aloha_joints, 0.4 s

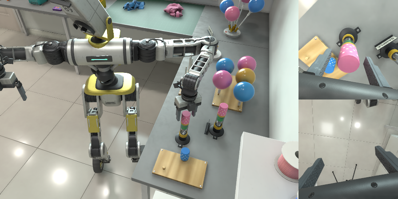R joints 81 89 -50 124 -71 116 -140, 283 -370 317, 0 0 -100, 0 100 0, 110. L joints 86 98 -86 127 -89 90 -132, 290 395 180, 0 0 -100, -32 95 0, 70. Torso joints 412. Base. Camera 1044 206 1030, -72 2 -70, 3 100 -1
[1.510, 1.707, -1.504, 2.223, -1.561, 1.572, -2.302, 0.63, 1.414, 1.551, -0.866, 2.170, -1.242, 2.018, -2.448, 1.00, 0.412, 0.000, 0.000, 0.000]

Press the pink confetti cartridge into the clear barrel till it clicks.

[1.581, 1.687, -1.372, 2.204, -1.448, 1.742, -2.292, 0.63, 1.413, 1.551, -0.866, 2.170, -1.242, 2.017, -2.449, 1.00, 0.412, 0.000, 0.000, 0.000]
